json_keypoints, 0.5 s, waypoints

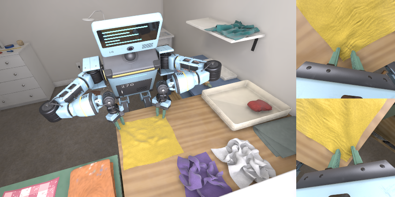R 364 -151 775, 12 12 -99, 71 -71 0, 33. L 362 114 775, 12 -12 -99, -71 -70 0, 34. Base. Camera 1030 -83 1488, -77 14 -63, 25 96 -8
{"right": {"points": [348.8, -165.8, 893.2, 344.8, -132.5, 774.9, 382.4, -170.4, 775.0]}, "left": {"points": [347.8, 128.5, 893.2, 343.2, 95.2, 774.9, 381.8, 133.1, 775.1]}, "base": [0.0, 0.0, 0.000]}

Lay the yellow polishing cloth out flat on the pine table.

{"right": {"points": [352.3, -170.4, 917.4, 342.1, -137.7, 798.6, 386.0, -178.1, 798.7]}, "left": {"points": [351.8, 132.2, 916.7, 341.0, 100.4, 797.7, 385.3, 140.3, 798.0]}}
